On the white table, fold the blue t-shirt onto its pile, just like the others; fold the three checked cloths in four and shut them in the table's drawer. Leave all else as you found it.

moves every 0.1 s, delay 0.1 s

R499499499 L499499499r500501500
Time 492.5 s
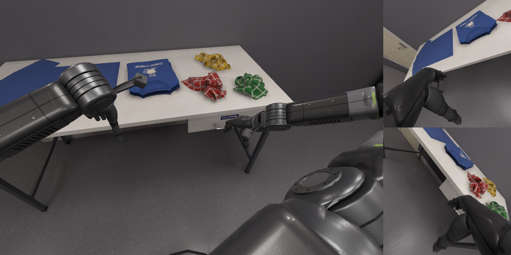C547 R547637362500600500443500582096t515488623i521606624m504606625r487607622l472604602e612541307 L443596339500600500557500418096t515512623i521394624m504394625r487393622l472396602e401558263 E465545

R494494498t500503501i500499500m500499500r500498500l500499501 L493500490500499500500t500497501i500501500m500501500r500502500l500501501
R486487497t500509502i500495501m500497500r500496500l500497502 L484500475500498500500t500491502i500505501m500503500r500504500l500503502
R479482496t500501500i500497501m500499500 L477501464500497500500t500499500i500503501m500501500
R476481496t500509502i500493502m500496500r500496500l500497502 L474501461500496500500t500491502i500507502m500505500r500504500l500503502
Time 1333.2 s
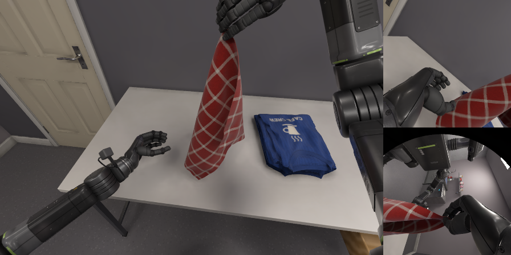C545 R519528345431570521455482413000t516548621i521558625m504556624r488553622l472555609e583553313 L477617348594514530530500405041t515481624i521425625m504425625r488424622l472422609e389610251 E497545

hold
hold
hold
hold
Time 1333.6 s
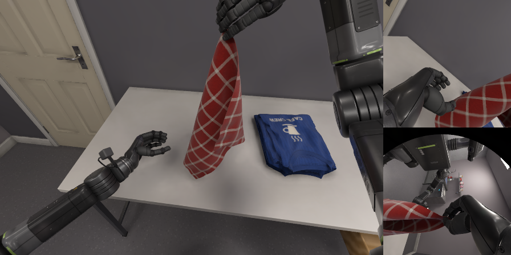C545 R519528345431570521455482413000t516548621i521558625m504556624r488553622l472555609e583553313 L477617348594514530530500405041t515481624i521425625m504425625r488424622l472422609e389610251 E497545

hold
hold
hold
hold
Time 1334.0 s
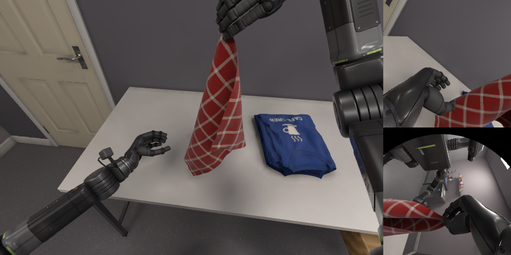C545 R519528345431570521455482413000t516548621i521558625m504556624r488553622l472555609e583553313 L477617348594514530530500405041t515481624i521425625m504425625r488424622l472422609e389610251 E497545

hold
hold
hold
hold
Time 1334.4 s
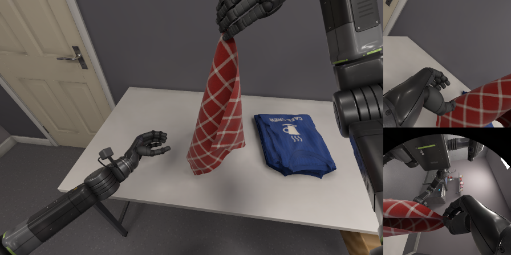C545 R519528345431570521455482413000t516548621i521558625m504556624r488553622l472555609e583553313 L477617348594514530530500405041t515481624i521425625m504425625r488424622l472422609e389610251 E497545

hold
hold
hold
hold
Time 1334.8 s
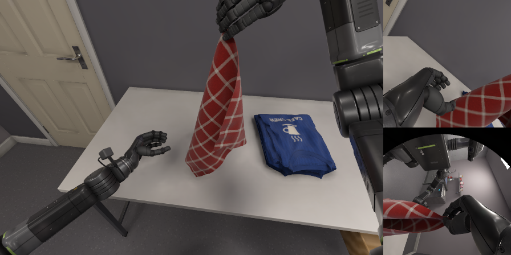C545 R519528345431570521455482413000t516548621i521558625m504556624r488553622l472555609e583553313 L477617348594514530530500405041t515481624i521425625m504425625r488424622l472422609e389610251 E497545

hold
hold
hold
hold
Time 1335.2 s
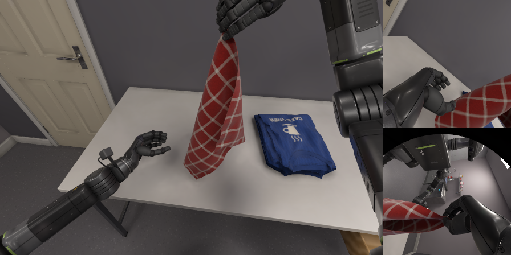C545 R519528345431570521455482413000t516548621i521558625m504556624r488553622l472555609e583553313 L477617348594514530530500405041t515481624i521425625m504425625r488424622l472422609e389610251 E497545

hold
hold
hold
hold
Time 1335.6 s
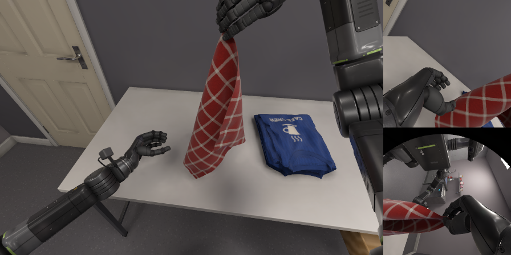C545 R519528345431570521455482413000t516548621i521558625m504556624r488553622l472555609e583553313 L477617348594514530530500405041t515481624i521425625m504425625r488424622l472422609e389610251 E497545

hold
hold
hold
hold
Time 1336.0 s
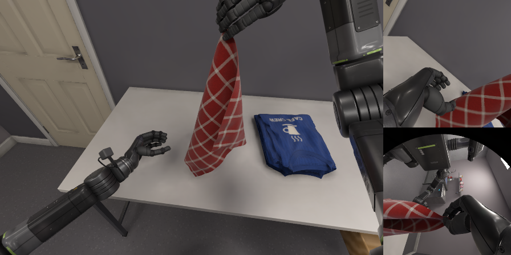C545 R519528345431570521455482413000t516548621i521558625m504556624r488553622l472555609e583553313 L477617348594514530530500405041t515481624i521425625m504425625r488424622l472422609e389610251 E497545

hold
hold
hold
hold
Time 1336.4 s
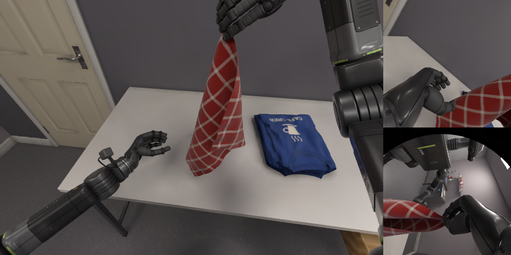C545 R519528345431570521455482413000t516548621i521558625m504556624r488553622l472555609e583553313 L477617348594514530530500405041t515481624i521425625m504425625r488424622l472422609e389610251 E497545

hold
hold
hold
hold
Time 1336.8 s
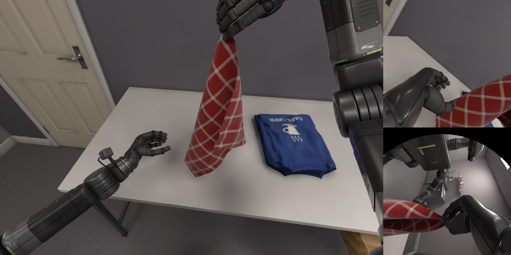C545 R519528345431570521455482413000t516548621i521558625m504556624r488553622l472555609e583553313 L477617348594514530530500405041t515481624i521425625m504425625r488424622l472422609e389610251 E497545

hold
hold
hold
hold
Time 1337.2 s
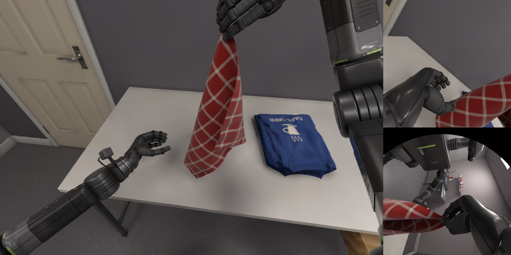C545 R519528345431570521455482413000t516548621i521558625m504556624r488553622l472555609e583553313 L477617348594514530530500405041t515481624i521425625m504425625r488424622l472422609e389610251 E497545

hold
L506494487500498499500t500498500i500501500r500501500l500501500
L511489474500495499500t500493499i500503500m500502500e505512481
R501499498501500500500 L514486467501494499500t500498500i500501500m500501500e508515475
L514485468501494499500t500501500m500501500r500501500e511515476
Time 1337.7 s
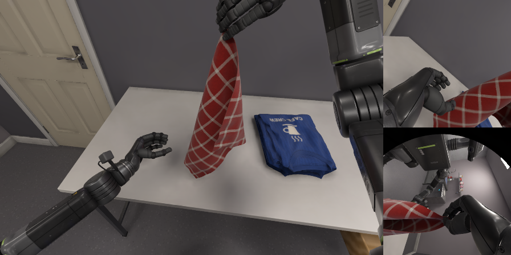C545 R519528345431570521455482413000t516548621i521558625m504556624r488553622l472555609e584553313 L479615343594514533533500406038t515479624i521426625m504426625r488425622l472423609e390613247 E497545

L514486468501494498500e514516475
L514487469501494498500l500501500e516516476
L516487473501494498500e519517480
L520486477501495499500e524518485
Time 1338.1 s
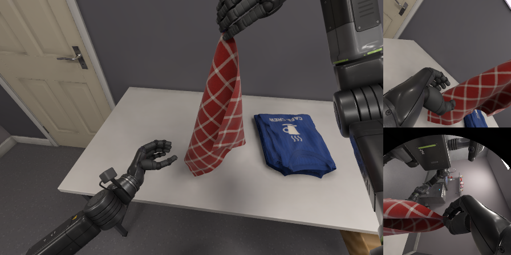C545 R519528345431569522455483412000t516548621i521558625m504556624r488553622l472555609e583553313 L484609331591511541541500409038t515479624i521426625m504426625r488426622l472423609e395619237 E497545

L525487481500495499500t500495500i500502500m500501500e530520492
L529487486500496499500t500499500i500501500r500501500l500501500
L532487489500496499500t500497500i500502500m500501500
L533487491501496499500t500502500i499500500
